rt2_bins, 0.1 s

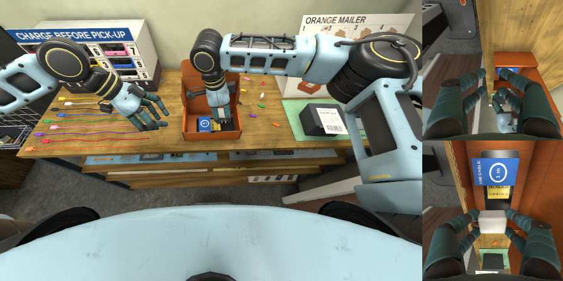R 445 -49 952, 1 -23 -97, 100 3 0, 41, tips 19 -28 130, 19 28 131, -19 28 131, -19 -28 131. L 384 149 1002, 1 -50 -86, 100 2 0, 22, tips 19 19 131, 19 -19 131, -19 -19 131, -19 19 131. Base. Camera 119 0 1351, 48 -1 -88, -2 -100 0

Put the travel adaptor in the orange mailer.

0 131 128 125 128 128 128 195 128 128 128 128 128 128 128 128 128 128 128 128 128 128 128 128 128 128 205 128 128 128 128 128 128 128 128 128 128 128 128 128 128 128
